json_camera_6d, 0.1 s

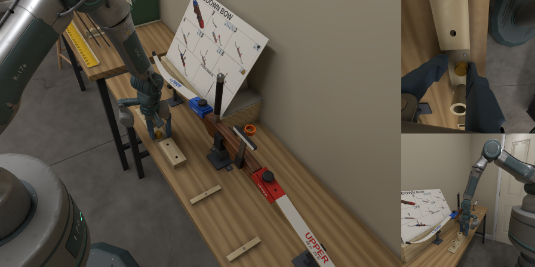R -168 5 1077, -3 65 76, -98 14 -15, 42. Base. Camera 843, 3 -65 -76
{"arm": {"position": [-0.168, 0.005, 1.077], "rotation": [0.205, 0.746, -0.633, -0.978, 0.138, -0.155], "gripper": 0.042}, "base": [0.000, 0.000, 0.000]}

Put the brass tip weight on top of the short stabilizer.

{"arm": {"position": [-0.169, 0.005, 1.077], "rotation": [0.206, 0.746, -0.634, -0.978, 0.138, -0.155], "gripper": 0.002}, "base": [0.000, 0.000, 0.000]}
